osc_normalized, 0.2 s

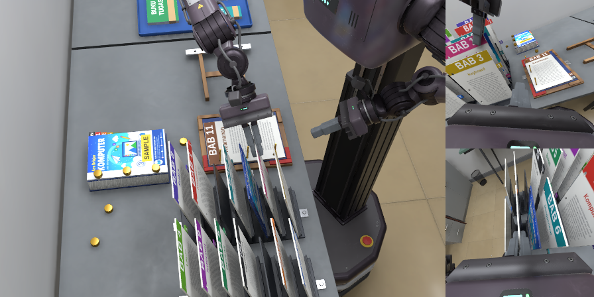R 368 47 236, 13 66 -74, 85 -46 -26, 3. L 183 55 173, 75 -43 -51, -63 -69 -35, 0. Base. Camera 852 582 1252, -34 -47 -82, -81 58 0

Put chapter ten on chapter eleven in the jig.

[0.000, -0.004, 0.013, 0.000, 0.000, 0.000, 1.00, 0.000, 0.000, 0.000, 0.000, 0.000, 0.000, 1.00, 0.000, 0.000, 0.000]
